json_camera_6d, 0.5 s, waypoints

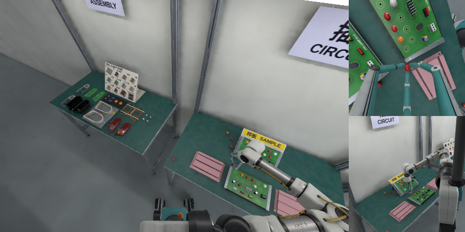R 430 346 1019, -5 58 81, -100 0 -6, 12, tips 0 -12 198, 11 7 199, -11 7 199. Base. Camera 1881, -1 -58 -81
{"arm": {"position": [0.430, 0.346, 1.019], "rotation": [0.040, 0.813, -0.580, -0.998, 0.003, -0.065], "gripper": 0.012, "thumb": [0.000, -0.012, 0.198], "index": [0.011, 0.007, 0.199], "middle": [-0.011, 0.007, 0.199]}, "base": [0.000, 0.000, 0.000]}

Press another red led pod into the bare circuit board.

{"arm": {"position": [0.481, 0.425, 0.977], "rotation": [0.040, 0.808, -0.587, -0.997, -0.005, -0.074], "gripper": 0.046, "thumb": [0.000, 0.017, 0.186], "index": [-0.030, -0.019, 0.173], "middle": [0.031, -0.017, 0.174]}, "base": [0.000, 0.000, 0.000]}
